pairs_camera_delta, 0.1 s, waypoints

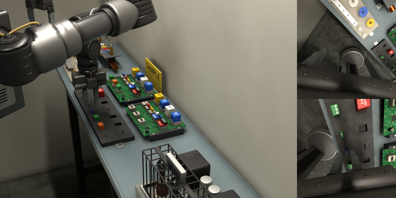R -200 15 1479, 2 88 48, 93 -19 31, 23. L -421 -294 1674, 2 88 48, 79 28 -54, 110. Base. Camera 1619, -2 -88 -48

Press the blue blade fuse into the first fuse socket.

R: position x=+0 y=+1 z=+0 rotation rx=+0.1 ry=-0.5 rz=-0.4 | L: position x=-1 y=+0 z=+0 | base forward=+0 left=+0 turn_left=+0.0
